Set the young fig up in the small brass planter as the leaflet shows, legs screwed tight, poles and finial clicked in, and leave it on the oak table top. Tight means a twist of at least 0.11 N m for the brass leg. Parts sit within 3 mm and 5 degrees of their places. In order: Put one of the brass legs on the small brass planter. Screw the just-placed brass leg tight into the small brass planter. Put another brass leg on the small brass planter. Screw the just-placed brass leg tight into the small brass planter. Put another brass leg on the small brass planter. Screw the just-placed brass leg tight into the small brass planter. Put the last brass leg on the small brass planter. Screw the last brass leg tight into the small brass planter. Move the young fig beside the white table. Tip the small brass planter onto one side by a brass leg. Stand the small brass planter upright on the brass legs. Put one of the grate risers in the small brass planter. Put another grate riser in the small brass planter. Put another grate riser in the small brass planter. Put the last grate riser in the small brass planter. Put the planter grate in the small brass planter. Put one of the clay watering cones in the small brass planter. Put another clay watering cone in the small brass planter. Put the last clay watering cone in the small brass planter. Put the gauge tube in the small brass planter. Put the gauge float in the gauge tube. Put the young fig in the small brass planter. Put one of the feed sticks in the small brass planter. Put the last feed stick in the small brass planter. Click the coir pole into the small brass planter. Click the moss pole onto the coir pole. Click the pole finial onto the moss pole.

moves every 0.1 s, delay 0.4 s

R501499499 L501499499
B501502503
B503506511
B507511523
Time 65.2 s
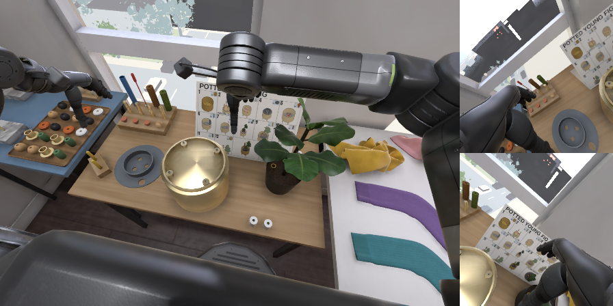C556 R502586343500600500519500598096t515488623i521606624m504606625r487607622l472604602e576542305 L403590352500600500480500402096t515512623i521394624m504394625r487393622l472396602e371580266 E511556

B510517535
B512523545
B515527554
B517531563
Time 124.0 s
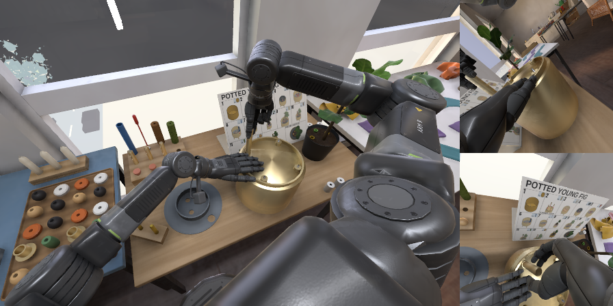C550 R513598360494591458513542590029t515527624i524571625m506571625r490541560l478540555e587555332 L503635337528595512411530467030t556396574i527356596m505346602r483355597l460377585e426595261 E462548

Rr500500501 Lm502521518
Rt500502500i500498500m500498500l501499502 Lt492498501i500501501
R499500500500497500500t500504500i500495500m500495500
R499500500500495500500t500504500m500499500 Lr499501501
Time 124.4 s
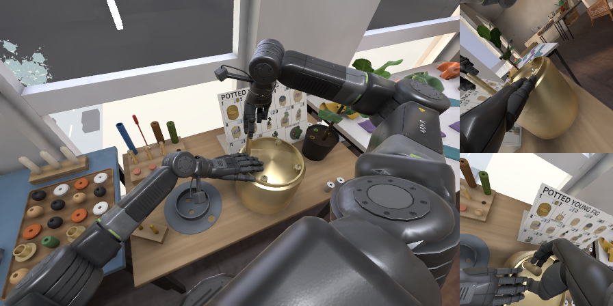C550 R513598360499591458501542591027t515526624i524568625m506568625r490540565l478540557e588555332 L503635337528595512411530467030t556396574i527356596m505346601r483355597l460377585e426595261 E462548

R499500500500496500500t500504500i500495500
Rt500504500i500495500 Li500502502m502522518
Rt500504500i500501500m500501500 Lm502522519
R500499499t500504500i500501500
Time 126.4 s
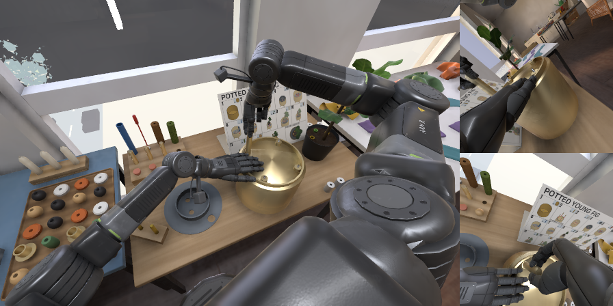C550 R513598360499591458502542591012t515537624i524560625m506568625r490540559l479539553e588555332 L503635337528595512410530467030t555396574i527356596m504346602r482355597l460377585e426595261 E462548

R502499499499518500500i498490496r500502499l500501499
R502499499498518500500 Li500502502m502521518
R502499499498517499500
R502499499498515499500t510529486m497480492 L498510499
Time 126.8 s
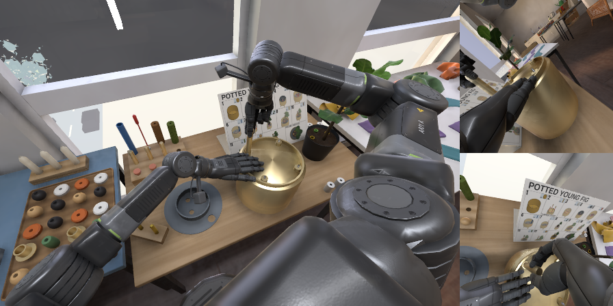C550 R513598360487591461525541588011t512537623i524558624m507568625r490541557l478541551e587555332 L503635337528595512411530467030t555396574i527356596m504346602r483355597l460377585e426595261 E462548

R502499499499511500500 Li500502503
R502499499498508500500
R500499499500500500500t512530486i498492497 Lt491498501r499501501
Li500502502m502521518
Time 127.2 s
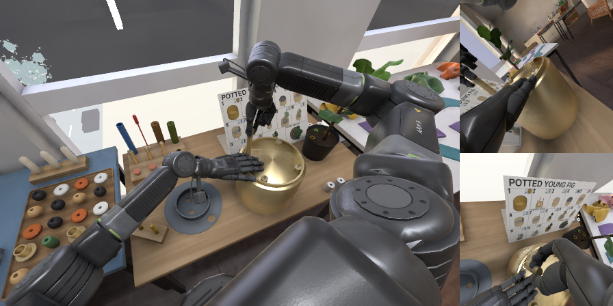C550 R513598360479591465545541579010t510537623i524557624m508569625r490543556l478542551e586556333 L503635337528595512410530467029t555396574i527357597m504346602r483355597l460377585e426595261 E462548

Li500501501
Li500501502r500501501
hold
Rt512528487m500481492 Li500501501
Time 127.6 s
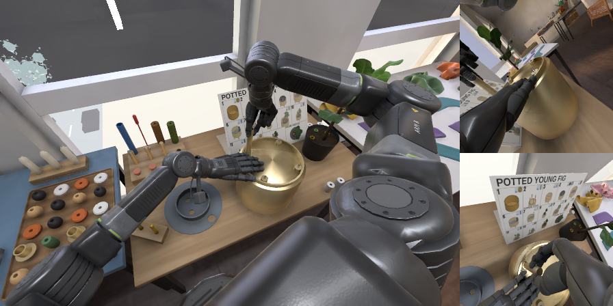C550 R513598360476592468550540577010t511538623i524557624m506569625r490543556l478542551e586556333 L503635337528595512411531467029t555396575i527357597m504347602r482356598l460377585e426595261 E462548

Rt506514495i499496499m500491497 L498510499i500503504r500501502
R500500500t499500500i499500500m499500500 L498509499i500503503e501490507
R500501500t500499500i500501500m499501500 L498503499i500502502r500500501e497485510
Rt500499500i500502500m500502500 L498496499t492497500i500502502e494479512
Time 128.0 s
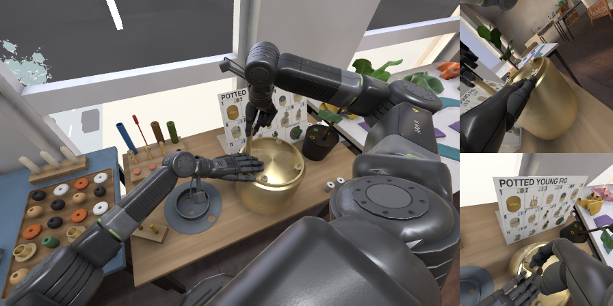C550 R513598360476592468549540577010t511538623i524557624m506569625r490543556l478542551e586556333 L503634337528595512411531467030t555396575i527356597m504347602r482356598l460377585e426595261 E462548

R500495500t501499500i500503500m500503500 L495485497t492497499i500501500m503520516e486472513
R500485499t500498499i500504500m500504500 L491475491i500499498m503518514r500498497e477465511
R496479503501500500500t502490500i500509500m500506500r500498503l500499501 L483471478t501500500i500498498m501514510e465468501
R490480510504499500500t504488500i500509501m501504500r500498506l501498505 L475470463498500502500t505501500e458480487
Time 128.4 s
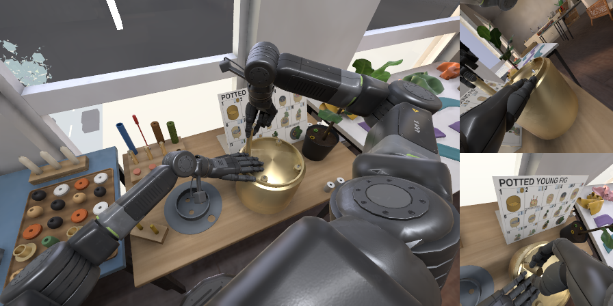C550 R513598360476591467550541577014t511535624i524558624m505570625r490543556l478542551e586556333 L503633337527596511410529467026t553395575i527358599m504350606r482355598l460377585e424592263 E462548

R478488522508497501500t503492501m501500500r500498506l500499504 L468476453t506502500m498488491r500499498
R465496534511496503500m501497500r500500502l501499506 L465482449t502501500m498483487r500498497
R453506537514495505500t501501500m500496500r500500502 L464487448t499500500m498486488r500498497
R446513532515494506500t501501500m500496500r500500502l500499504 L464489448t497499500m499490490
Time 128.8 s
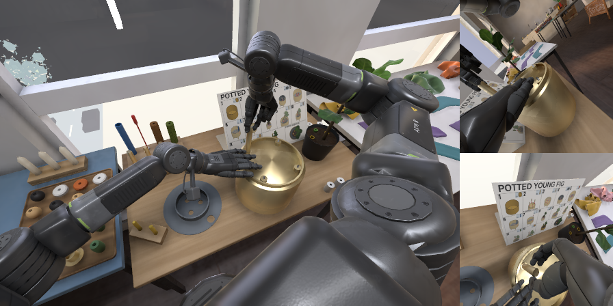C550 R511592362476592468549539578031t513525624i524568625m506576625r490541559l478540552e583556334 L497622328523597509409525466017t551394575i527357597m507368620r482356599l460377585e409581261 E462548

R441519521514496504500l500500502 L465488450t501500500
R438522512513498501500r500500502l500500501e450516513 L467486452r500497497e467490457
R436526505510500497500r500500502e441515512 L474487462t500500499e475489465
R437527502508502495500e434514508 L483489475t501500500r500497496
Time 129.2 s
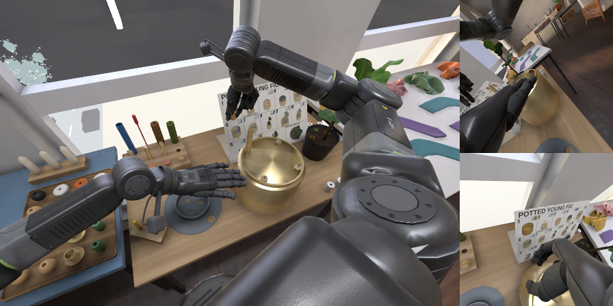C550 R494594377473595483542528587032t515523624i524570625m506572625r490540563l479539559e570561341 L483616307523597509409524466027t554396575i527357597m504350605r483357601l460377585e391579245 E462548

R437530502507503494500e430514502 L491494487
R438531503506504494500e428512496 L496497495500500500500r500500499
R439532503505503495500e429510490 Lr500501501
R440534505505502496500e431509484
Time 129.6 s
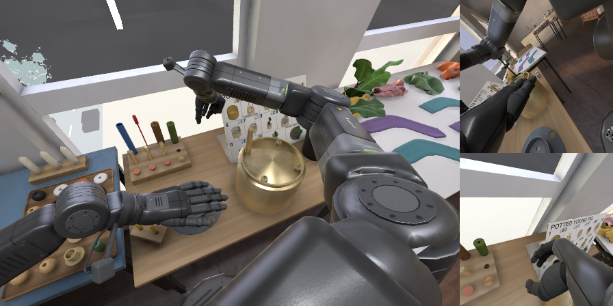C550 R472603381475597495541516590031t515523624i524570625m506570625r490540565l479539559e553566345 L472612293523597509409524466029t554396574i527357597m504347602r483355598l460377585e381576233 E462548

R444535507505501498500e436508478
R451538509504500499500e440508474
R466535507503500500500 L501499499
R484528504
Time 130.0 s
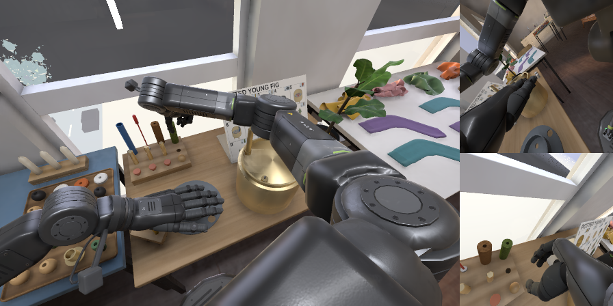C550 R447616383483599502546506589031t515523624i524570625m506570625r490540566l479539559e525571344 L471611291523597509409524466030t556396575i527357597m504347602r483355597l460377585e380575229 E462548

R496517501
R500508500
hold
hold
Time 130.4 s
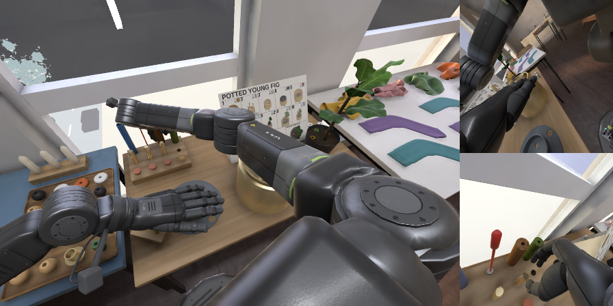C550 R429632387485599506546501589031t515523624i524570625m506570625r490540566l479539559e499574333 L471611291523597509409524466030t556396575i527357597m504347602r483355598l460377585e380575230 E462548

hold
hold
hold
R502498499
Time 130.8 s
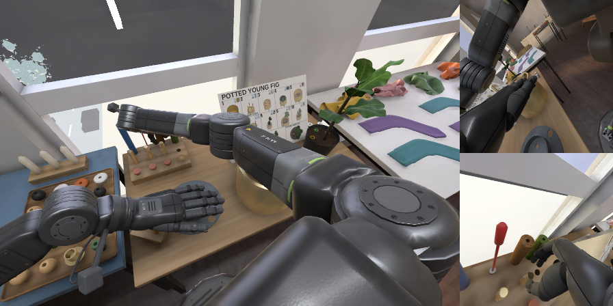C550 R429634387485599507546501589031t515523624i524570625m506570625r490540566l479539559e498575332 L471611291523597509409524466030t556396575i527357597m504347602r483355598l460377585e380575230 E462548

L502500500
hold
R501499499
L500499499
hold
Le499496501
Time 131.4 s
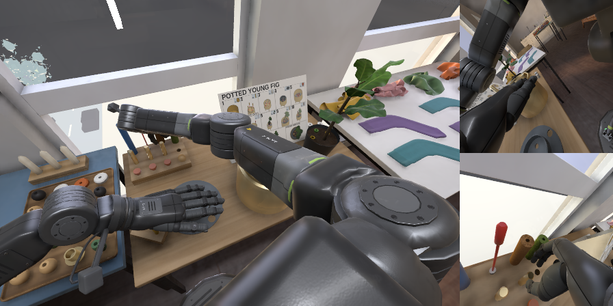C550 R429634387485599507546501589031t515523624i524570625m506570625r490540566l479539559e498575333 L471611291523597509409524466030t556396575i527357597m504347602r483355598l460377585e380576230 E462548

Le496482504
Le493469507
Le494462509
Le496461510
Le499460511
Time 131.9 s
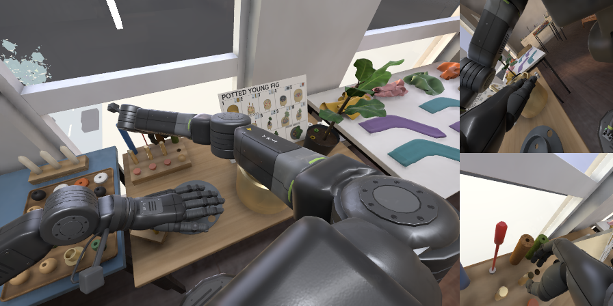C550 R429634387485599507546501589031t515523624i524570625m506570625r490540566l479539559e498576333 L471611291523597509409524466030t556396575i527357597m504347602r483355598l460377585e379573231 E462548

Le501464510
Le503464510
Le505467510
Le505474508
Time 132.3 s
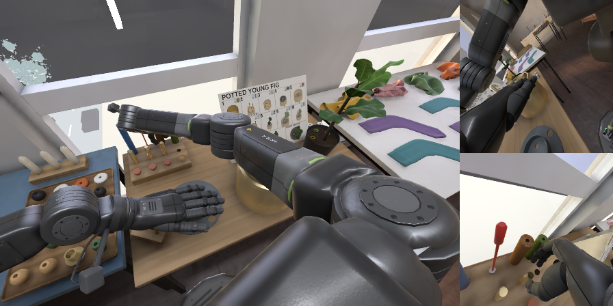C550 R429634387485599507546501589031t515523624i524570625m506570625r490540566l479539559e498576333 L471611291523597509409524466030t556396575i527357597m504347602r483355598l460377585e377556234 E462548

hold
hold
hold
R501505498t500505500i499495500m500495500
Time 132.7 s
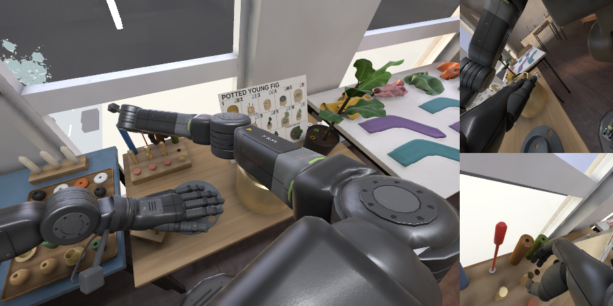C550 R429634387485599507546501589031t515523624i524570625m506570625r490540566l479539559e498576333 L471611291523597509409524466030t556396575i527357597m504347602r483355598l460377585e379543238 E462548

R501512497500500501500t500511500i499489500m500489500
R501517497t500509500i500492500m500492500
R500515497501500501500t501508498i500496499m500496499l500500499
R500509497t501514496i499494498m499494497r500500497l500500498
Ri499493498m499493497l501500497
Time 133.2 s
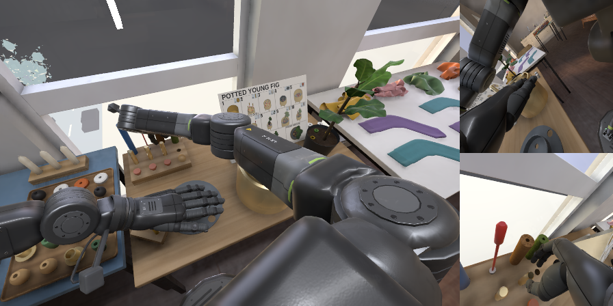C550 R429635387485599507546501589029t515524624i524569625m506569625r490540566l479539559e498576332 L471611291523597509409524466030t556396575i527357597m504347602r483355598l460377585e379542239 E462548

Rt501512496i499492498r500500497
Rt501514495m500493497r500500497l500501498
Rt501515495i498492497m500492497l500501498
R501498500t501516495i498491497r499501498
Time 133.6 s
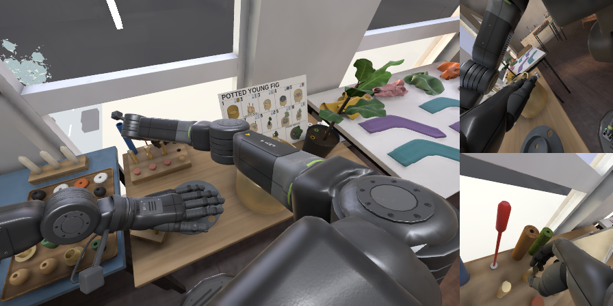C550 R429641386483598507546501589011t515535623i524561625m506561624r490540565l478539559e498579331 L471611291523597509409524466030t556396575i527357597m504347602r483355598l460377585e379542239 E462548

R501491500t501517494i498490497m500491497l500501498
R501482499500498500500t502518493m500491496r500501498
R502471498500492500500t502519493i498489496m500490496r500501498
R505466496500483500500t502520492m500489495l500500499e529488520
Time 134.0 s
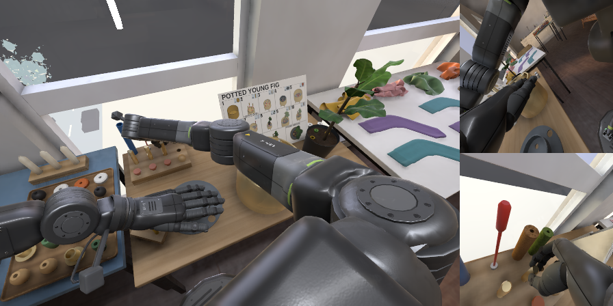C550 R429641386483598508546501589010t515535623i524560625m506560624r491540561l479540555e498579331 L471611291523597509409524466030t556396575i527357597m504347602r483355598l460377585e379542239 E462548

R510463491500471500500t502521492i498488496r500501498l500500498e547487526
R516464485500462500500t502520492i498489496e559488526
R523466479499455500500t502519493m499490495r500501498l500501499e568488522
R528465476499450500500t502518493i498490496e571485516
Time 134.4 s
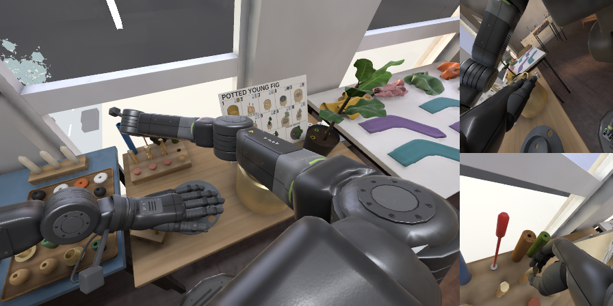C550 R429635386484598507542501591009t515535623i524560625m506560625r490541559l478541553e502577334 L471611291523597509409524466030t556396575i527357597m504347602r483355598l460377585e379542239 E462548

R532466474500448500500t502517494m499491496e570482510
R533469473500449500500t501516494i498491497l501500499e562482504
R534471474499449500500e554481500
R535473475499450500500
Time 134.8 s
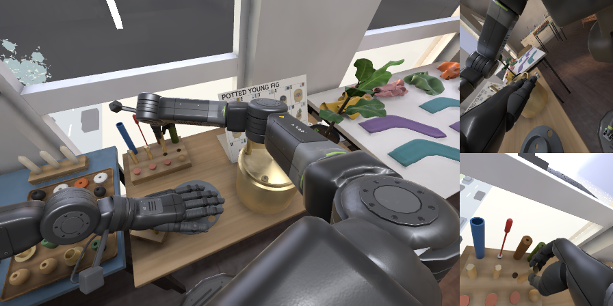C550 R436619379483598496484501599009t515535624i524560625m506560625r490543556l478542552e532570345 L471611291523597509409524466030t556396575i527357597m504347602r483355598l460377585e379542238 E462548

R536473476499450501500
R537475476499450501500
R538477476499450501500i498490496
R540478476499449500500
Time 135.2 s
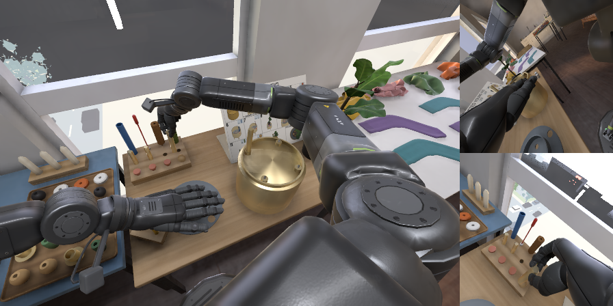C550 R450607368490599486423501563009t515535623i524560625m505560625r490543556l478542551e554563346 L471611291523597509409524466030t556396575i527357597m504347602r483355598l460377585e379542239 E462548

R542480476499449500500
R543480476499447500500t502517494
R544482476499447500500e497494502
R544483477499448500500e497493502
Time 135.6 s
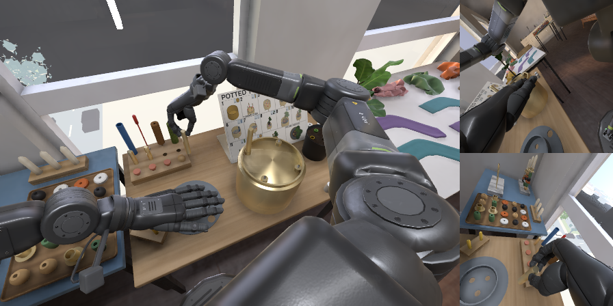C550 R467598358501599483400501497009t515535623i523560625m505559625r490543556l478542551e562561344 L471611291523597509409524466030t556396575i527357597m504347602r483355598l460377585e379542238 E462548

R544485478499449499500e496495502
R545486477499448499500e499494501
R543488479499450499500e502484501
R538491481499455499500e509474499
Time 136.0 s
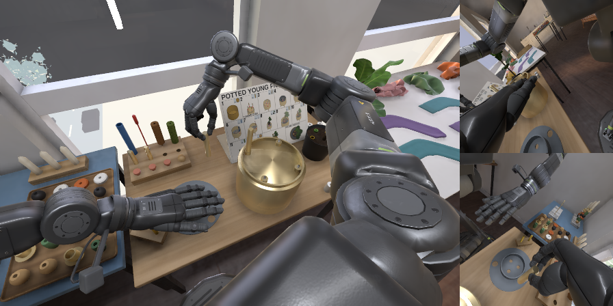C550 R483591350511599488422501437009t515535623i523560625m505559625r490543556l478542551e563559344 L471611291523597509409524466030t556396575i527357597m504347602r483355598l460377585e379542238 E462548

R535493482499459498500e510462498
R534496483500459498500e512454495 Le500502500
R535498483500457499500e512452492 Le500497501
R534502483499455499500e510462491
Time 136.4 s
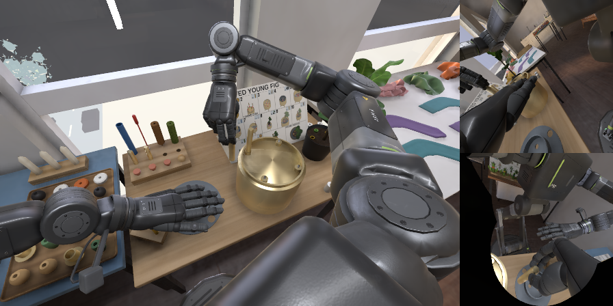C550 R503586341516599500492501400009t515535623i523560625m505559625r490543556l478542551e565552344 L471611291523597509409524466030t556396575i527357597m504347602r483355598l460377585e379542238 E462548

R530508485499454499500e508475492
R521513489499462499500e506486495
R511515494500476499500
R503511498500488499500
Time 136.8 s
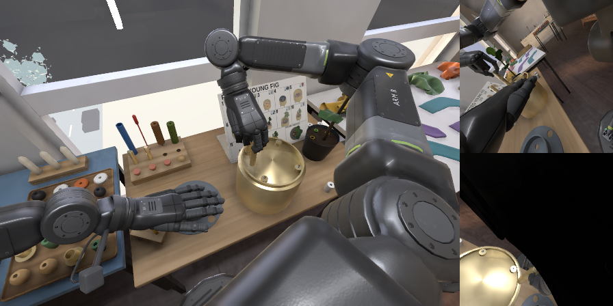C550 R516585335515598509543501410009t515535623i523560625m505559625r490543556l478542551e569538342 L471611291523597509409524466030t556396575i527357597m504347602r483355598l460377585e379542238 E462548

hold
hold
R499498499500500500500
hold
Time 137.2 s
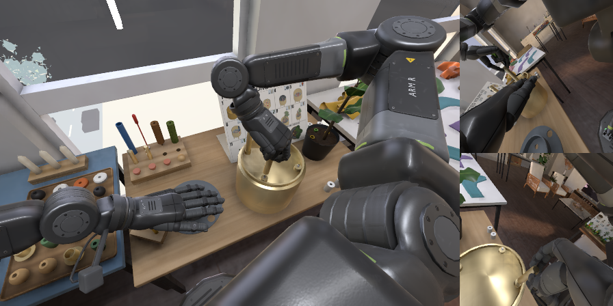C550 R525590331509598515584501445009t515535623i523560625m505559625r490543556l478542551e571532340 L471611291523597509409524466030t556396575i527357597m504347602r483355598l460377585e379541239 E462548

R500499499 L500499500
L503499504
Rt501517494i498489496m501491496 L508500511
L515503525
L522506538499501500500e523513534
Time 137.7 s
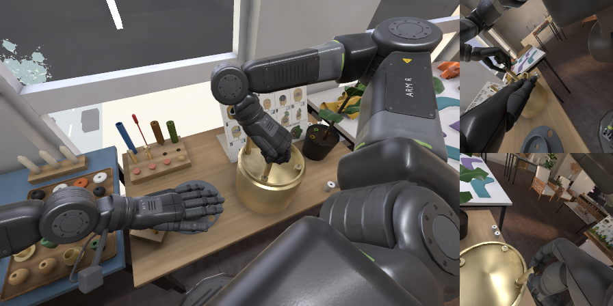C550 R525591331509599515585500447009t515535623i523560625m505559625r490543556l478542551e571532340 L471611291523597509409524466030t556396575i527357597m504347602r483355598l460377585e379541239 E462548

L527506548e530518539
L530505552e535520539
L532505553e539520537
Rt501517494i499490497m499491496 L533506551502499500500e543520534
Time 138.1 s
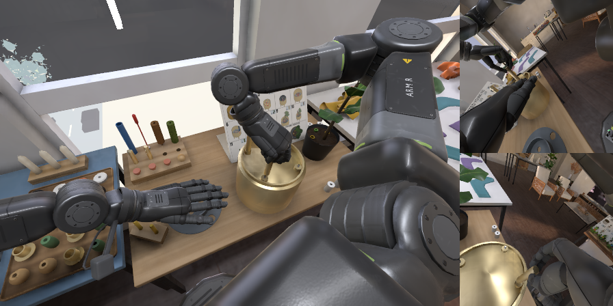C550 R525591331509598515585500447009t515535624i523560625m507560625r490543556l478542551e571532340 L476612299523597508409524466030t556396575i527357597m504347602r483355598l460377585e385545248 E462548

L534512547e545531529
L534518541e546544522
Rt501516495 L526523526e537545511
L517524514e527539503
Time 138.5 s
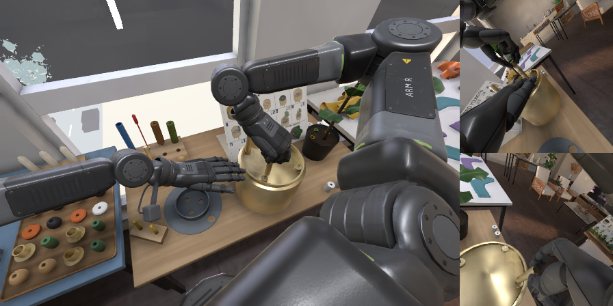C550 R525591331509599515585500447009t515535624i523560625m507560625r490543556l478542551e571532340 L487614318523597506409524466030t556396575i527357597m504347602r483355598l460377585e396551260 E462548

Rt501514495i498492497m500492496 L506521504e515529497
Rm500493496 L501517500
Rt502513496i498493497
Rm500493497 L500503499
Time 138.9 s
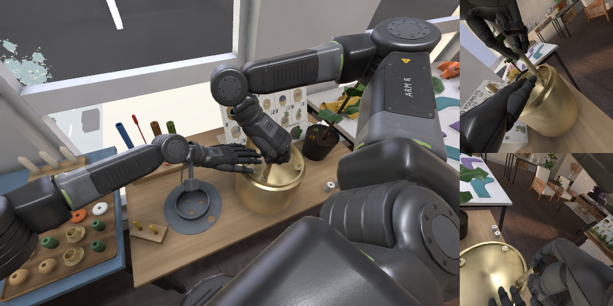C550 R525592331509599515585500447009t514535624i524559625m506560625r490543556l478542551e570532340 L500622334523597507409524466030t556396575i527357597m504347602r483355598l460377585e414567269 E462548

Rt502514495i498492497
Rt502516494m500492496
Rt502517494i498491497
Rm499491496
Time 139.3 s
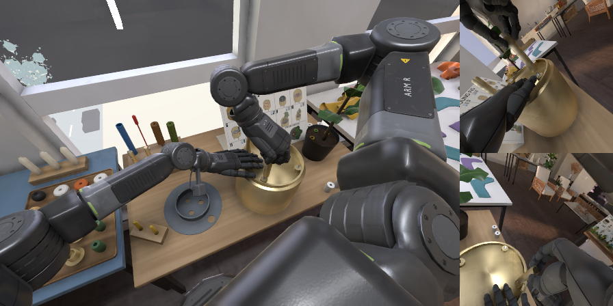C550 R525592331509598515585500447010t514534624i524559625m506560625r490543556l478542551e570532340 L502629336523597508409524466030t556396575i527357597m504347602r483355598l460377585e418576268 E462548

Rt502517494i498490496 L499498498
L498498498
hold
hold
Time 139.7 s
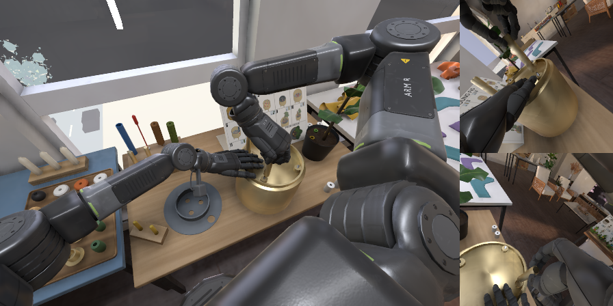C550 R525592331509599515585500447009t514535624i524559625m506560625r490543556l478542551e570532340 L502630336523597508409524466030t556396575i527357597m504347602r483355598l460377585e418576268 E462548

Rt503518493
hold
Rm500490495
Rt503518493i498489496 L500500499
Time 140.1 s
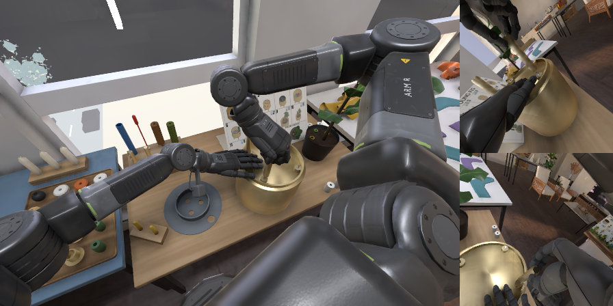C550 R525592331509599515585500447009t514535624i523559625m506560625r490543556l478542551e570532340 L501629336523597508409524466030t556396575i527357597m504347602r483355598l460377585e418576268 E462548

Rt503519493 L500503499
L500506499
L500506498
L500506498
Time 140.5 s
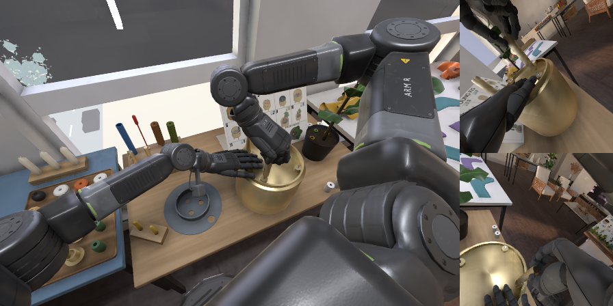C550 R525592331509599515585500447009t514535623i523559625m506560625r490543556l478542551e570532340 L501629336523597508409524466030t556396575i527357597m504347602r483355598l460377585e418576268 E462548

L499506499
L499506499
L500506499
L500506499i500500499m500502502
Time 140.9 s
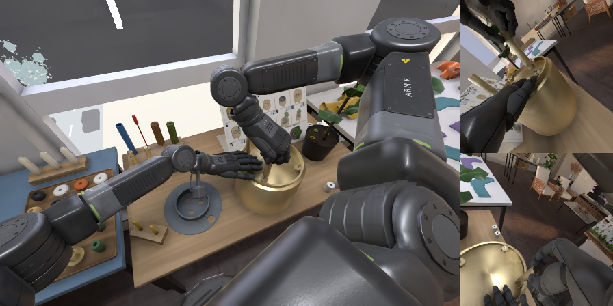C550 R525592331509599515585500447009t515535623i523559625m506560625r490543556l478542551e570532340 L502632336523597508409524466030t556396575i527357597m504347602r483355598l460377585e418578268 E462548

L499506499m500502503l501501501
L499506499i500501501
L499506499m500503504
L499506498m500504505r499502502l500500501
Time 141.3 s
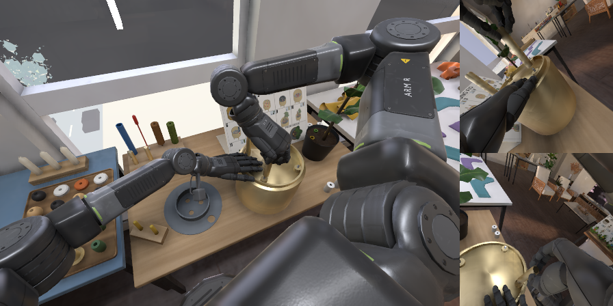C550 R525592331509598515585500447009t515535623i523559625m506560625r490543556l478542551e571532340 L502634336524597509410526466031t556396575i527356596m504345599r483354597l460377584e419580267 E462548

Lt499500500i500502503m500505506r499503503
Lm500506507l500501502
Li500503504
Lr500503503l500503504
